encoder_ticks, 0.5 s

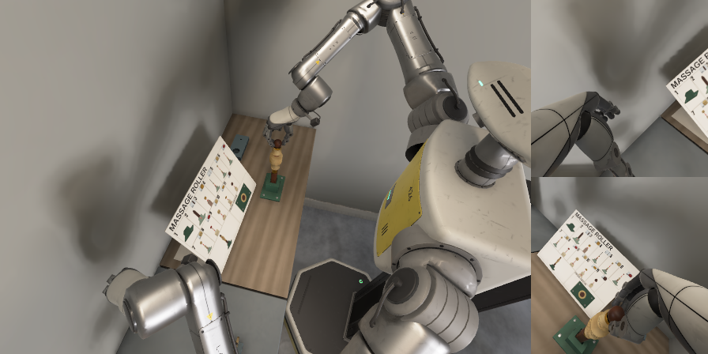R joints 107 77 -117 126 -120 37 -114, 511 -219 293, -1 0 -100, 92 38 -1, 23, tips 15 29 134, 26 68 136, 7 68 135, -11 43 67. L joints 23 53 -2 126 48 -98 36, 582 398 340, 0 0 -100, -100 0 0, 104, tips 9 10 133, 25 -112 135, 7 -113 135, -11 -113 131. Torso joints 839. Base. Camera 302 432 982, 21 -56 -80, -91 -40 4
3266,2925,719,3484,678,2464,747,23,15,29,134,26,68,136,7,68,135,-11,43,67,2310,2655,2022,3485,2591,936,2454,104,9,10,133,25,-112,135,7,-113,135,-11,-113,131,839,0,0,2048

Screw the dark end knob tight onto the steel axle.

3214,2725,855,3463,751,3015,1481,8,16,42,131,25,62,134,7,61,133,-11,44,62,2310,2655,2022,3486,2591,936,2454,104,9,10,133,25,-112,135,7,-113,135,-11,-113,131,839,0,0,2048
